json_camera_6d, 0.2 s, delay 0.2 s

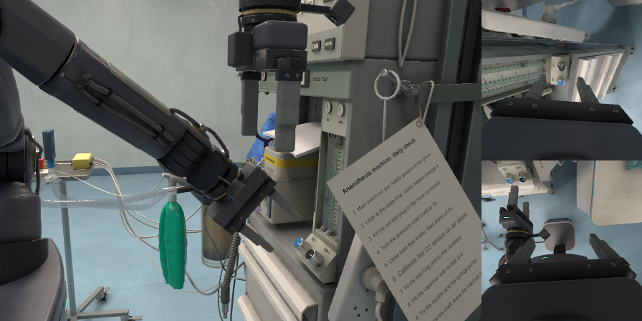R 29 -34 443, -2 98 21, 29 21 -93, 110. L 68 120 636, 70 62 35, -65 76 -3, 62. Camera 360, 2 -98 -21
{"right": {"position": [0.029, -0.034, 0.443], "rotation": [0.957, -0.039, 0.287, 0.288, 0.207, -0.935], "gripper": 0.110}, "left": {"position": [0.068, 0.120, 0.636], "rotation": [0.287, 0.209, -0.935, -0.654, 0.756, -0.032], "gripper": 0.062}}

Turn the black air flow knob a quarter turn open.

{"done": true}
